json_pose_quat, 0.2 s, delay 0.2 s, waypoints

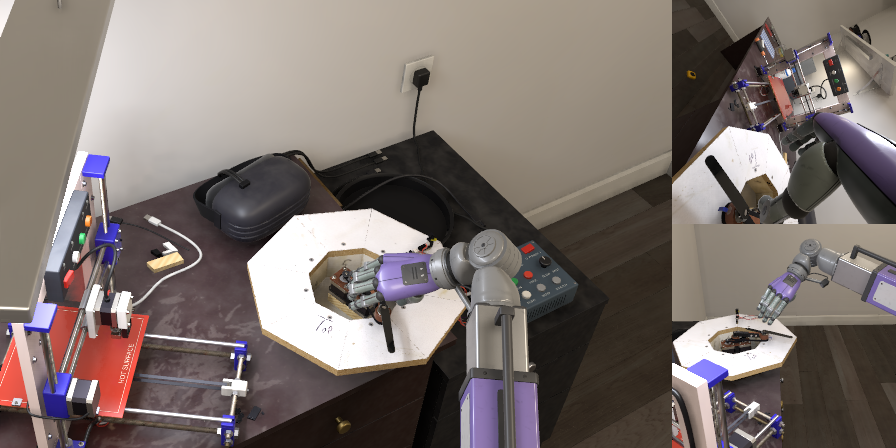R 617 -205 196, 48 1 -88, 31 93 18, 72, tips 15 4 122, 21 91 122, 4 91 123, -12 92 120, -28 92 103. Camera -212 542 1441, 57 -44 -70, -54 -84 9
{"arm": {"position": [0.617, -0.205, 0.196], "rotation": [0.244, 0.173, 0.953, 0.051], "gripper": 0.072, "thumb": [0.015, 0.004, 0.122], "index": [0.021, 0.091, 0.122], "middle": [0.004, 0.091, 0.123], "ring": [-0.012, 0.092, 0.120], "little": [-0.028, 0.092, 0.103]}}

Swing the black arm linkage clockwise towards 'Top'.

{"arm": {"position": [0.615, -0.234, 0.184], "rotation": [0.206, 0.162, 0.964, -0.042], "index": [0.020, 0.091, 0.122], "middle": [0.004, 0.090, 0.123]}}
